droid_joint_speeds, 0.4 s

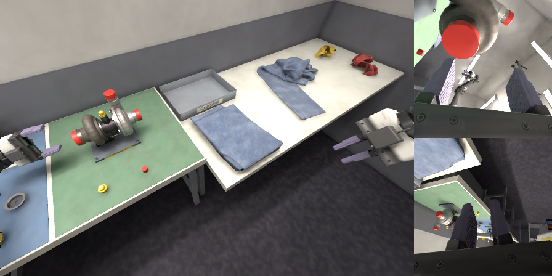R joints 118 73 -102 115 -61 77 -67, 441 -315 281, 11 45 -89, -93 -27 -25, 21. L joints 35 55 -13 54 141 -80 24, 576 539 153, 53 -85 0, 29 19 94, 72. Torso joints 334. Base. Head 0 52. Camera 235 0 597, 62 0 -79, 0 -100 0

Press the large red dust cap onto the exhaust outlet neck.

[0.00, 0.00, 0.00, 0.00, 0.00, 0.00, 0.00, 0.78, 0.00, 0.01, 0.01, 0.01, 0.00, 0.00, 0.01, 0.23, 0.000, 0.000, 0.000, 0.000, 0.00, 0.00]
